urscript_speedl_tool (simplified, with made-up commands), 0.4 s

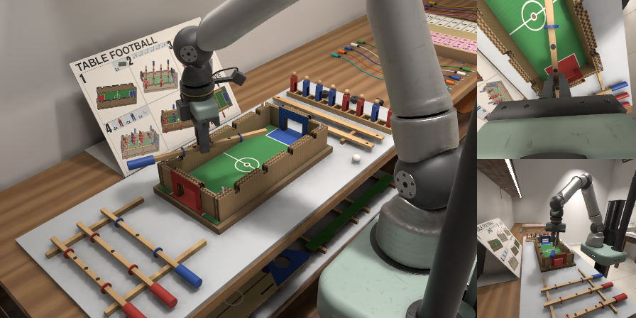R -99 568 881, 0 100 0, 38 0 -92, 9. Base. Camera 715, -2 57 82, 100 4 0

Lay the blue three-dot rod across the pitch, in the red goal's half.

speedl(in_tool([0.108, -0.080, 0.025, 0.01, 0.00, 1.83]), a=5)
rq_move(255)
set_base([0.000, 0.000, 0.000])
